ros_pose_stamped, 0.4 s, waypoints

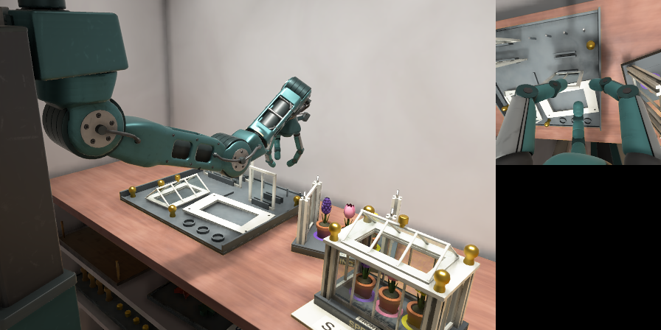R 685 -112 176, 10 9 -99, -78 -61 -14, 41, tips 0 -29 152, 25 14 152, -25 14 152. Base. Camera -392 -540 573, 84 42 -34, 45 -89 2
pose: {position: {x: 0.6853, y: -0.1119, z: 0.1756}, orientation: {x: -0.896, y: 0.438, z: -0.026, w: 0.065}}
gripper: {position: 0.0412}
thumb: {thumb_x: 0.0000, thumb_y: -0.0289, thumb_z: 0.1525}
index: {index_x: 0.0249, index_y: 0.0144, index_z: 0.1520}
middle: {middle_x: -0.0251, middle_y: 0.0145, middle_z: 0.1522}
base: {forward: 0.0000, left: 0.0000, turn_left: 0.000}

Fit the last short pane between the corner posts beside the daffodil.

pose: {position: {x: 0.6926, y: -0.0557, z: 0.1633}, orientation: {x: -0.915, y: 0.382, z: 0.019, w: 0.129}}
gripper: {position: 0.0416}
thumb: {thumb_x: 0.0000, thumb_y: -0.0292, thumb_z: 0.1526}
index: {index_x: 0.0249, index_y: 0.0148, index_z: 0.1521}
middle: {middle_x: -0.0255, middle_y: 0.0145, middle_z: 0.1523}
